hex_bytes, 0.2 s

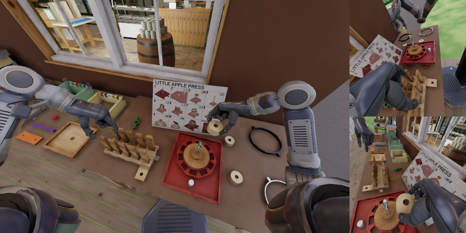R 158 371 268, -37 88 -28, -60 0 80, 30, tips 15 15 124, 15 74 125, 6 45 62, -10 43 56, -22 42 51. L -257 366 232, 6 97 -24, -96 -1 -28, 42, tips 15 -8 124, 15 -86 126, 6 -43 74, -10 -40 66, -22 -39 60. Base. Camera 641, 0 76 65, 100 0 0

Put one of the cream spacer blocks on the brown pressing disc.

9F07DA82986481176CD8D80080080080080080080080080080080080080080080080080080080080080090C800800800800800800800800800800800800800800800800800800
